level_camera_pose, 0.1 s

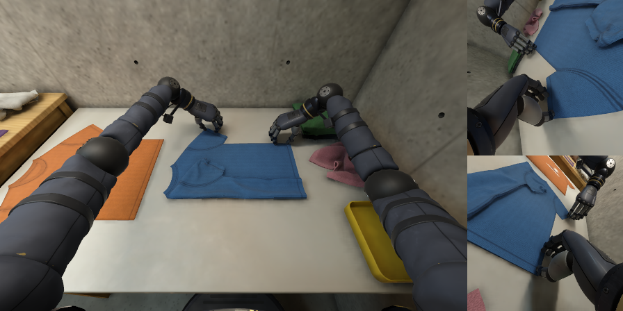R 188 491 503, -2 100 3, -100 -2 3, 30, tips 15 24 124, 21 70 126, 4 69 125, -13 69 122, -28 72 109. L -96 489 576, 8 96 26, -98 3 17, 31, tips 15 -24 125, 21 -69 125, 4 -70 126, -13 -70 122, -28 -72 109. Base. Head 0 49. Camera 509, 0 75 66, 100 0 0
R547623376498600503400498503030t500500500i500500500m500500500r500500500l500500500 L476622394508596526402503517031t500500500i500500500m500500500r500500500l500500500 B500500500 E500500

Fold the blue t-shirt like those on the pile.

R547624376498600504400498503030i500499500l500499501 L476624394508596526402503517031i500499500m500499500r500501500
